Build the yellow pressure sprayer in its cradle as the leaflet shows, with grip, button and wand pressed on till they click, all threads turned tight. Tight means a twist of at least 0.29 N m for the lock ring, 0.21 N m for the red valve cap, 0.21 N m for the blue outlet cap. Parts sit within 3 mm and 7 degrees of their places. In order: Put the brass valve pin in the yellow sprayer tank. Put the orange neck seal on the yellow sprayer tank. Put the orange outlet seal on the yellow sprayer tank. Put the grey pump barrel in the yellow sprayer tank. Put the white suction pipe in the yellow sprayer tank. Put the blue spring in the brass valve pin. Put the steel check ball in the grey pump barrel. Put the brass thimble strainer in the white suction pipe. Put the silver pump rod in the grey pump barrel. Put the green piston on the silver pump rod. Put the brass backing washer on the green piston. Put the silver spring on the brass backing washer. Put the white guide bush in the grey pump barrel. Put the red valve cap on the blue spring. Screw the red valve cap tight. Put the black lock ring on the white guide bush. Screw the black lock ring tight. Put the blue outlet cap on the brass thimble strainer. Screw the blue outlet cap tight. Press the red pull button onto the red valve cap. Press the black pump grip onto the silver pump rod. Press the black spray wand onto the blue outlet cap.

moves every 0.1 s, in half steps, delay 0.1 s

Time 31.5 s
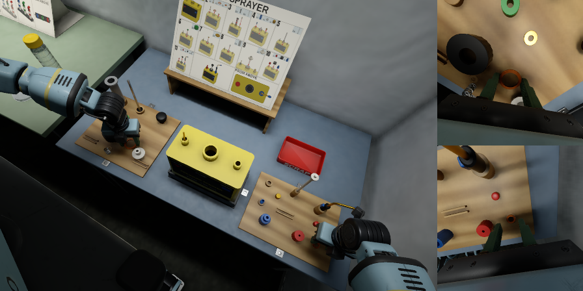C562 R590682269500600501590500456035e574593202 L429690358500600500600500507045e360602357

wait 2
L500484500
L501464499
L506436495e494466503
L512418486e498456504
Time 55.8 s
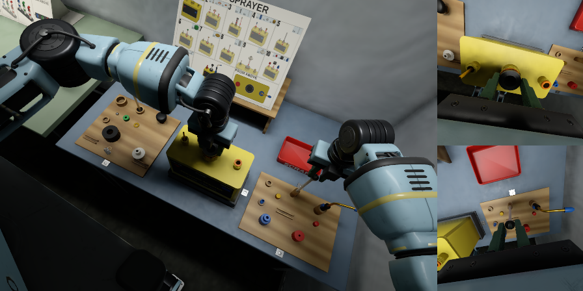C562 R578643310500600500590500456021e572582233 L504640328500600500590500456045e429579346

L500500500
hold
R500500500500500500479 L500500500500500500512
hold
hold
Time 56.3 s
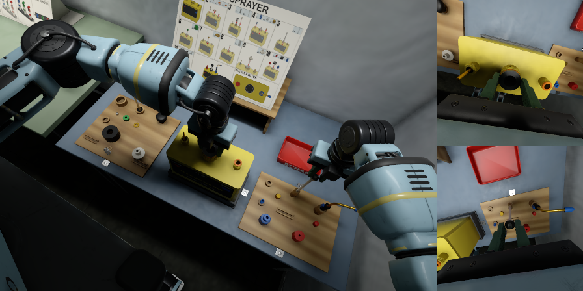C562 R578643310500600500590500456014e572582233 L504640328500600500590500456045e429579346

hold
hold
hold
hold
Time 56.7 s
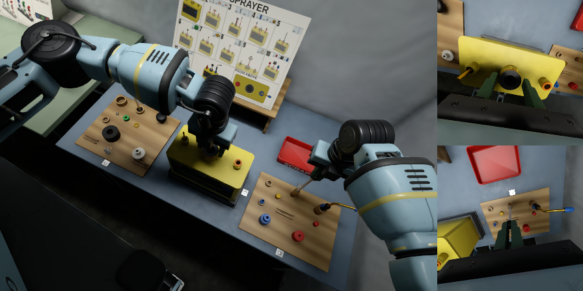C562 R578643310500600500590500456006e572582233 L504640328500600500590500456057e429579346

hold
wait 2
R500486500 L500484500
R500468500 L499462501
R500442500 L494436505
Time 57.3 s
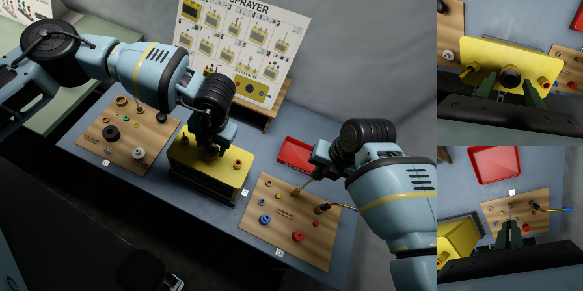C562 R578641310500600500590500456006e572582233 L504638328500600500590500456057e429579346

R497424500e497468503 L484422509500500500468
R483416502e496460504 L468428521
R464418506499500499500 L451448532
R444424510 L433478545
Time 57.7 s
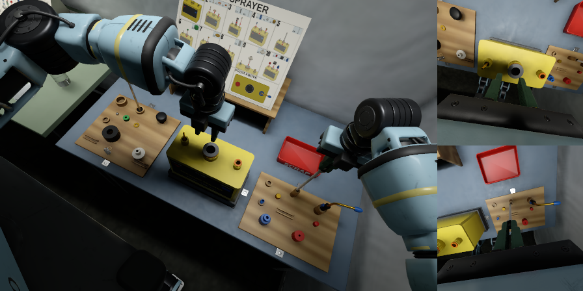C562 R575625310500600500590500456006e572576233 L499623332500600500590500456027e425571347

R429436511 L420510552
R422438512 L417532555
R420440511 L420542552e417518531
R420440511 L420546552e417518525
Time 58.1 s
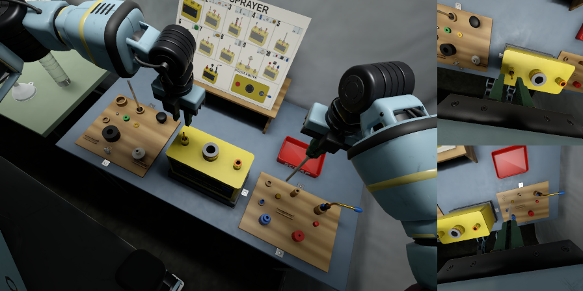C562 R560610312501600500590499456006e569569237 L482626343501600500590500456025e408572355

R420438511 L420546552
R422440512500502500500 L420548552
R422438512e472458531 L420546552
R422440512e468456533 L420546552
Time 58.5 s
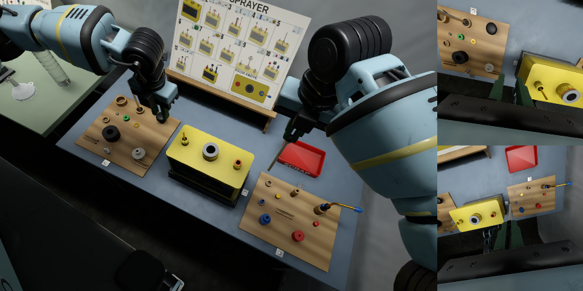C562 R545599315501600500590499456006e565562243 L467635353500600500590500456025e390577360

R423440511e466460534 L420546552
R433450510e469468531 L421546553
R447466508e475476523 L423544552
R464496506 L421546551
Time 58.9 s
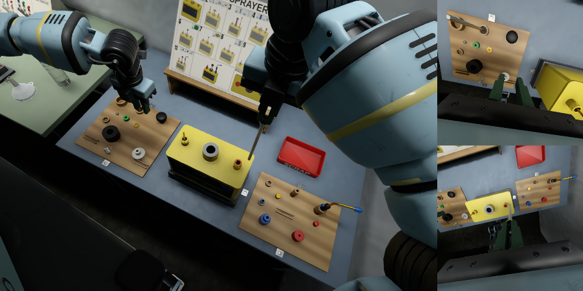C562 R527585317501600500590499456006e558553250 L448646366500600500590500456025e373582360

R477518505 L421546553
R489530502 L421546553e440514485
R497530500 L421546553
R500520500 L421546551
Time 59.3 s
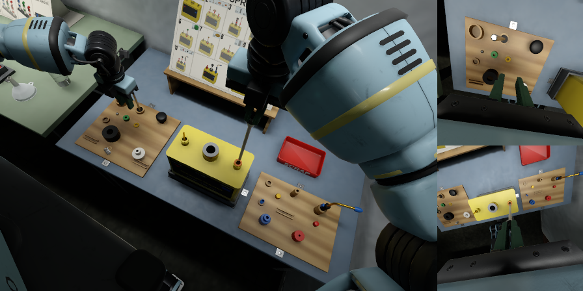C562 R523589318501600500590499456006e557553252 L430656377500600500590500456025e359587358

L421548551
L429554547
L440560539
L461566528
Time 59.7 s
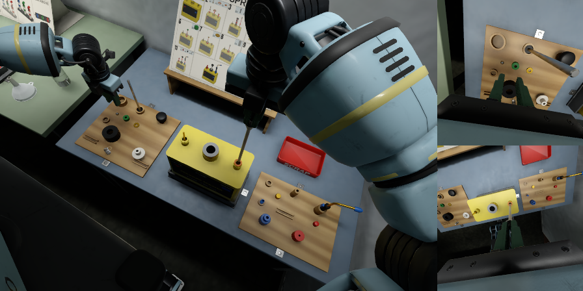C562 R523591318501600500590499456006e557554252 L414667388500600500590500456025e349591354

R501500499 L480566516
L491556505e511516503
L496540501
L500520500
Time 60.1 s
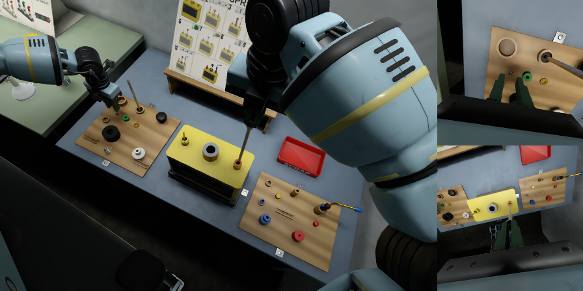C562 R523591318501600500590499456006e558554252 L410680391499600500590500456025e349596354

hold
hold
hold
R500502500
R500506500
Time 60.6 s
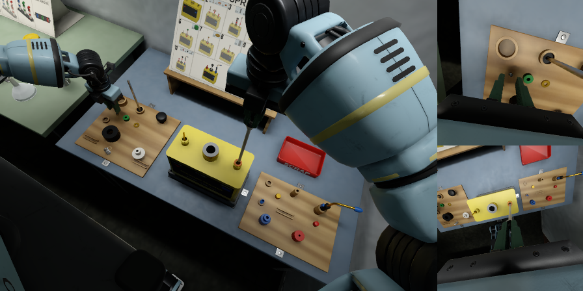C562 R523591318501600500590499456006e558554252 L410682391500600500590501456025e350597354

R499510499
R499512499
R500512500
R500512500
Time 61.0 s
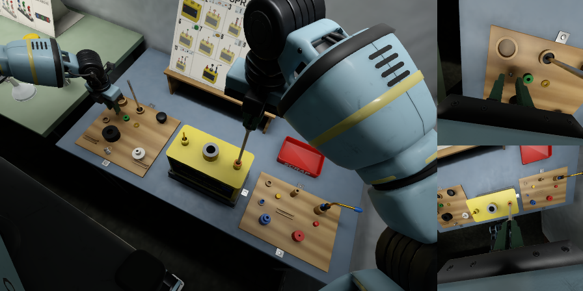C562 R523593318501600500590499456006e558555252 L410682391500600500590501456025e350597354

R500512500
R500510500
R500510500
R500512500
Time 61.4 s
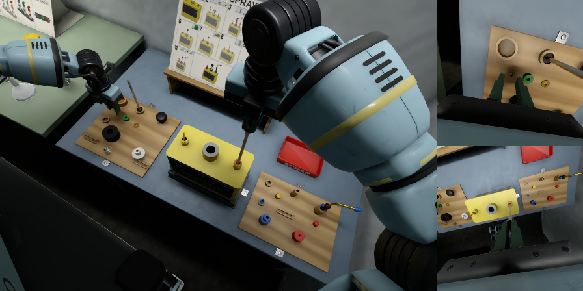C562 R523595318501600500590499456006e559556252 L410682391500600500590501456025e350597354

R500510500
hold
hold
hold
R500516500
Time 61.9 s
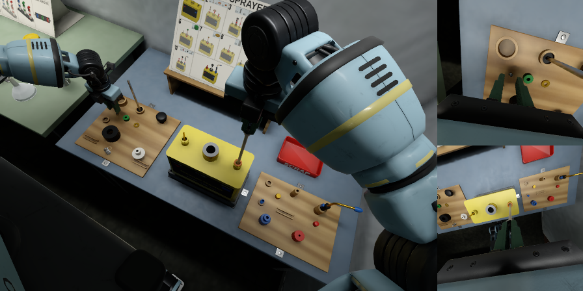C562 R523597318501600500590499456006e559557252 L410682391500600500590501456025e350597354

R500534500
R500552500
R500560500e510524499
R500566500e508524500
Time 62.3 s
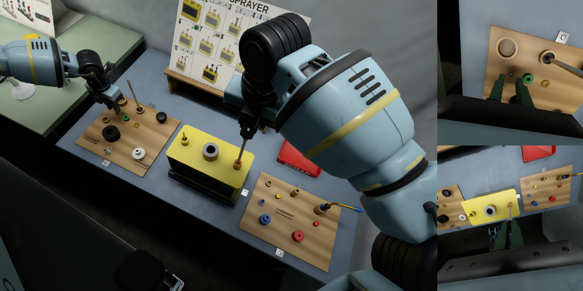C562 R523603318501600500590499456006e560560252 L410682391500600500590501456025e350597354

R501566499e510526499
R501564499e508526500
R501564499
R500568500
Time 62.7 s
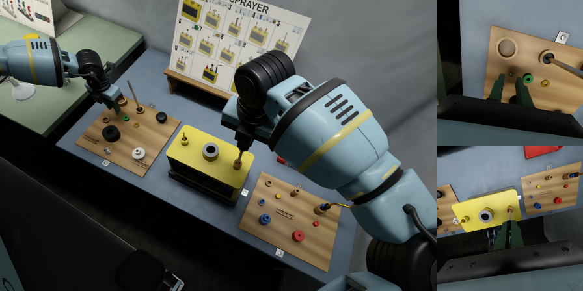C562 R523618318501600500590499456006e562566252 L410681391500600500590500456025e350597354

R500562500
R499550499
R500536500
R500520500
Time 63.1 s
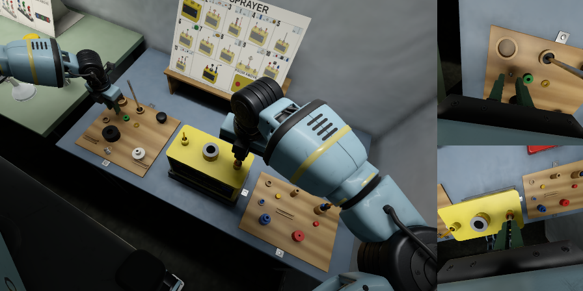C562 R523631318501600500590499456006e563572253 L410682391500600500590501456025e350597354

hold
hold
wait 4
R501502501
R503506503
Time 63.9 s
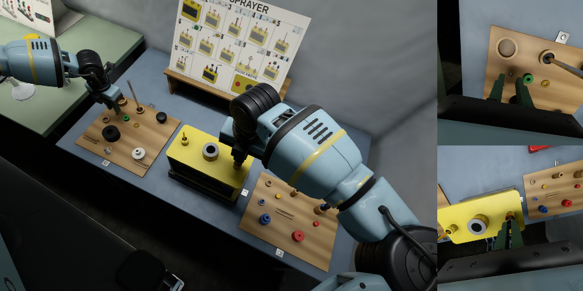C562 R523633318501600500590499456006e564574253 L410682391500600500590501456025e350597354

R501510501
R501510501
R500510500
R500510500
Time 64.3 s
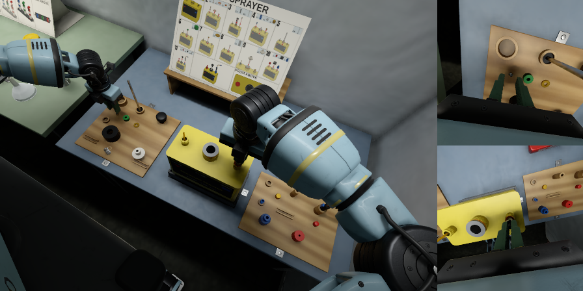C562 R523635318501600500590499456006e564574253 L410682391500600500590501456025e350597354

R500512500
R500512500
R500510500
R500510500
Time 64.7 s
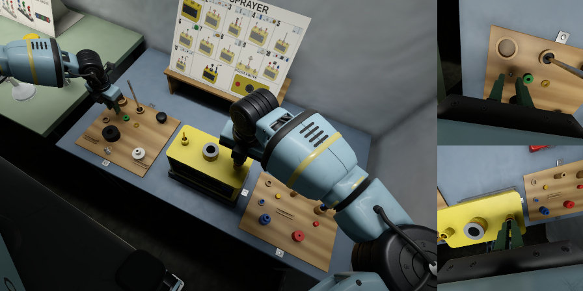C562 R523637318501600500590499456006e564576254 L410682391500600500590501456025e350597354

R500508500e499496501
hold
hold
hold
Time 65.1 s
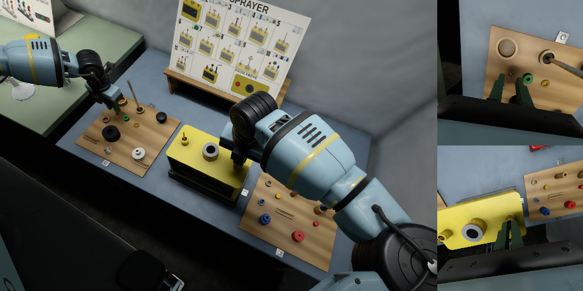C562 R523639318501600500590499456006e564575254 L410682391500600500590501456025e350597354

R500500500499500501513
hold
hold
hold
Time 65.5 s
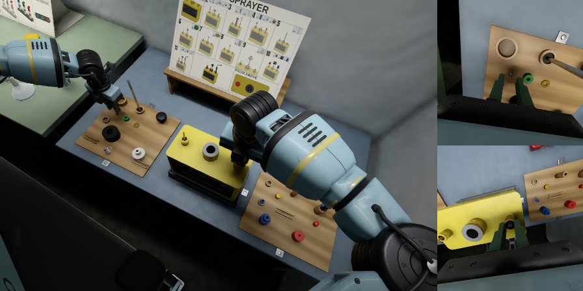C562 R523639318500600499590499456019e564576254 L410682391500600500590501456025e350597354

hold
hold
hold
hold
R500484500
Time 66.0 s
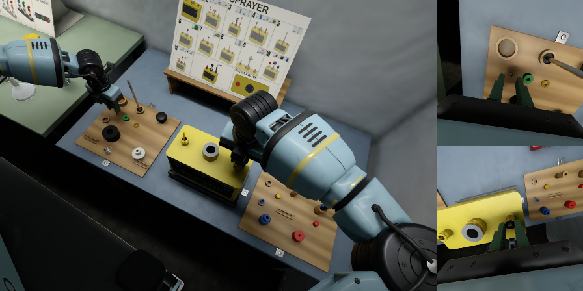C562 R523639318500600499590499456019e564576254 L410682391500600500590501456025e350597354

R500468500501500499507
R509464495
R519474488500500500500
R536498480
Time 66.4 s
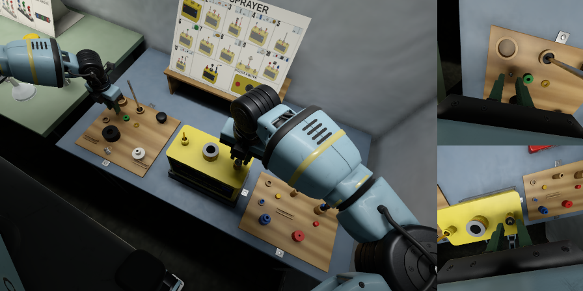C562 R524634318501600500590499456026e564573253 L410682391500600500590500456025e350597354

R549526471
R561548463
R568558462501500501500e527524440
R567568463
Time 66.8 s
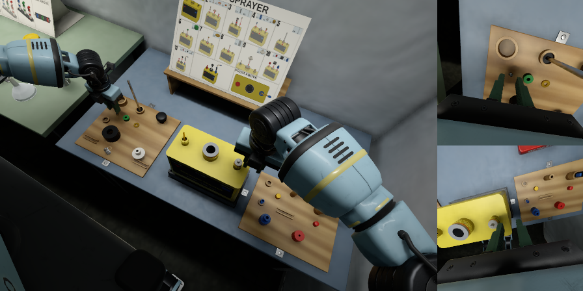C562 R534638312501600500590499456026e568577244 L410682391500600500590500456025e350597354

R558572466
R544574473
R530572483
R519570491
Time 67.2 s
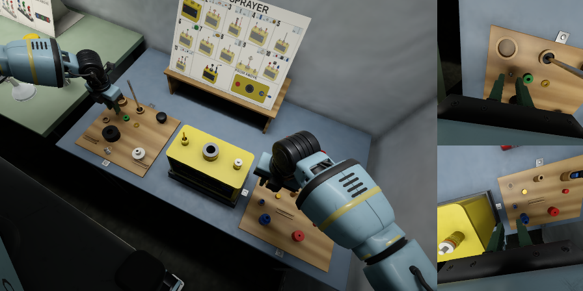C562 R546653305500600500590500456026e572583234 L410682391500600500590501456025e350597354

R512572495
R506572497e498526507
R501570499e497524511
R500554500e497518511
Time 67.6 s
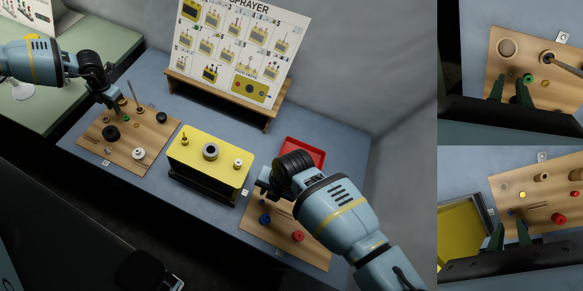C562 R549669303500600500590500456026e572590234 L410682391500600500590501456025e350597354

R499536499
R500518500
hold
hold
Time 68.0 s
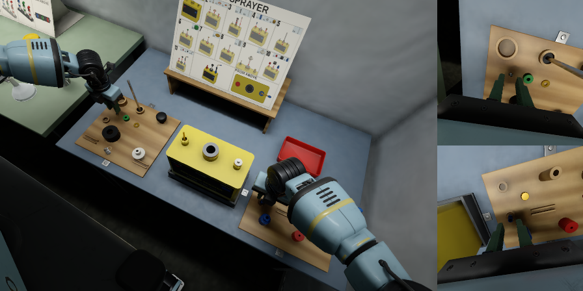C562 R549677303500600500590500456026e572593235 L410682391500600500590501456025e350597354

R500500500500498500500
hold
hold
R499514499
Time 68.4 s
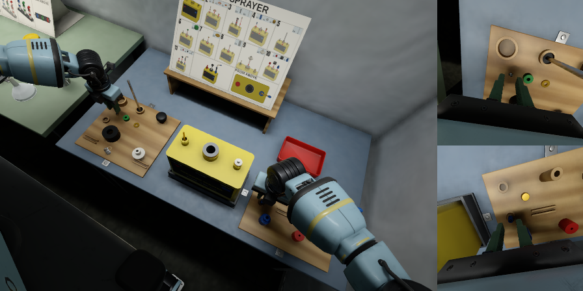C562 R549678303500600500590500456026e572593235 L410682391500600500590501456025e350597354

R499530496
R500536497
R500530500
R500520500
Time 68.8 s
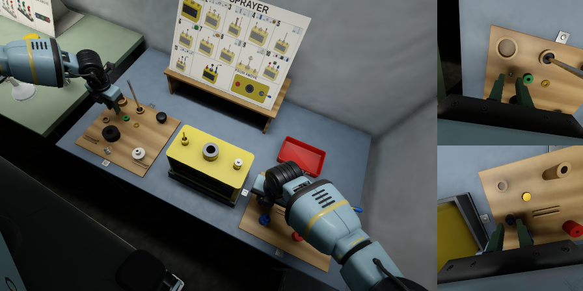C562 R549683303500600500590500456026e571596236 L410682391500600500590501456025e350597354

hold
hold
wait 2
R500500500500500500482
hold
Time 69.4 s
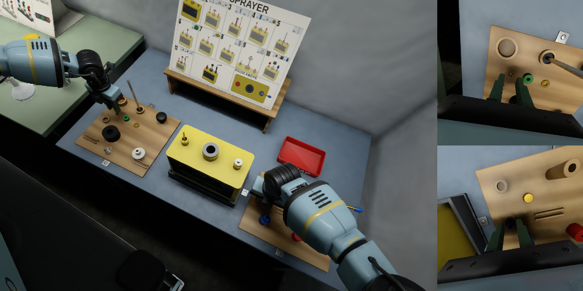C562 R549685303500600500590500456026e571597237 L410682391500600500590501456025e350597354

hold
hold
hold
hold
R500484500
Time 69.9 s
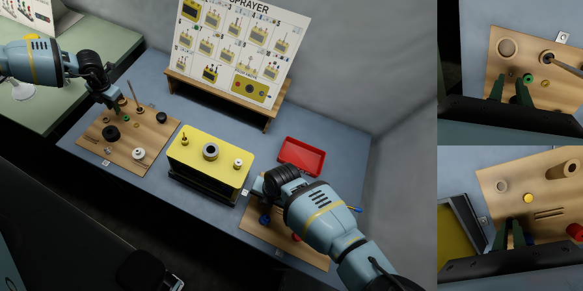C562 R549685303500600500590500456012e571597237 L410682391500600500590501456025e350597354

R500464500
R500438500
R499418501e506460486
R493404504e503454494
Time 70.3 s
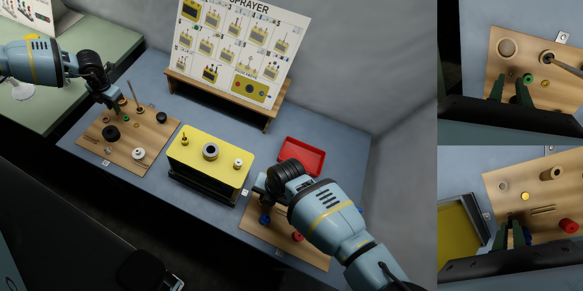C562 R549675303500600501590500456012e572594235 L410682391500600500590501456025e350597354

R486398508e502454496
R478400512e498458504
R471404516e494462517
R460406521e490462525
